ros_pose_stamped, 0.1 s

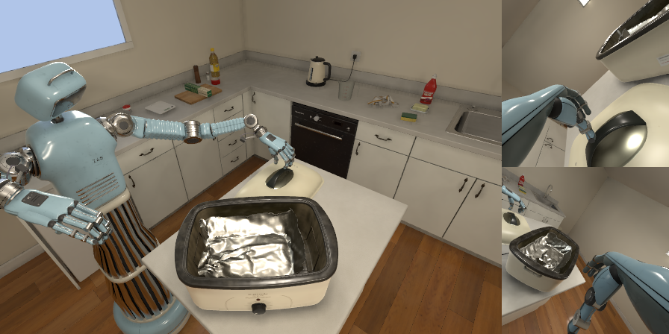R 470 -150 435, 0 0 -100, 82 57 0, 108, tips 16 23 126, 25 155 127, 7 155 127, -11 156 122, -28 156 103. L 504 668 174, 8 9 -99, -100 0 -8, 43, tips 16 -60 127, 25 -119 127, 7 -119 127, -11 -120 123, -28 -123 106. Camera 1118 -192 970, -54 58 -61, 75 65 -5
right_pose: {position: {x: 0.4700, y: -0.1504, z: 0.4350}, orientation: {x: -0.462, y: -0.887, z: -0.001, w: 0.001}}
right_gripper: {position: 0.1080}
right_thumb: {thumb_x: 0.0161, thumb_y: 0.0228, thumb_z: 0.1263}
right_index: {index_x: 0.0249, index_y: 0.1552, index_z: 0.1273}
right_middle: {middle_x: 0.0065, middle_y: 0.1551, middle_z: 0.1273}
right_ring: {ring_x: -0.0114, ring_y: 0.1558, ring_z: 0.1225}
right_little: {little_x: -0.0280, little_y: 0.1559, little_z: 0.1030}
left_pose: {position: {x: 0.5041, y: 0.6684, z: 0.1740}, orientation: {x: -0.707, y: 0.705, z: 0.001, w: 0.059}}
left_gripper: {position: 0.0425}
left_thumb: {thumb_x: 0.0160, thumb_y: -0.0599, thumb_z: 0.1272}
left_index: {index_x: 0.0251, index_y: -0.1190, index_z: 0.1274}
left_middle: {middle_x: 0.0066, middle_y: -0.1190, middle_z: 0.1273}
left_ring: {ring_x: -0.0111, ring_y: -0.1198, ring_z: 0.1227}
left_little: {little_x: -0.0277, little_y: -0.1226, little_z: 0.1065}

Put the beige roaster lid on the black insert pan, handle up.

right_pose: {position: {x: 0.4703, y: -0.1502, z: 0.4347}, orientation: {x: -0.462, y: -0.887, z: -0.001, w: 0.001}}
right_middle: {middle_x: 0.0066, middle_y: 0.1551, middle_z: 0.1273}
left_pose: {position: {x: 0.5047, y: 0.6658, z: 0.1413}, orientation: {x: -0.706, y: 0.706, z: 0.002, w: 0.061}}
left_gripper: {position: 0.0468}
left_thumb: {thumb_x: 0.0160, thumb_y: -0.0567, thumb_z: 0.1273}
left_index: {index_x: 0.0250, index_y: -0.1214, index_z: 0.1273}
left_middle: {middle_x: 0.0066, middle_y: -0.1215, middle_z: 0.1272}
left_ring: {ring_x: -0.0110, ring_y: -0.1222, ring_z: 0.1226}
left_little: {little_x: -0.0277, little_y: -0.1244, little_z: 0.1062}
